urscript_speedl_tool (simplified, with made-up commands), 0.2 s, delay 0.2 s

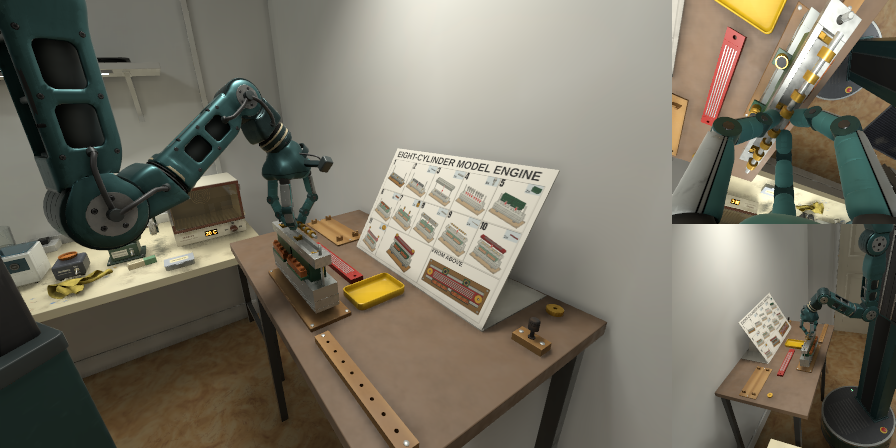R -103 219 592, 0 100 0, -87 0 -49, 14, tips 0 -13 153, 14 8 151, -14 8 151. Base. Camera 395, -3 37 93, 100 7 0

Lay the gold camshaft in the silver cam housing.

speedl(in_tool([-0.001, 0.003, 0.012, 0.00, 0.00, 0.00]), a=5)
rq_move(255)
set_thumb([0.000, 0.000, 0.000])
set_index([0.000, 0.000, 0.000])
set_middle([0.000, 0.000, 0.000])
set_base([0.000, 0.000, 0.00])
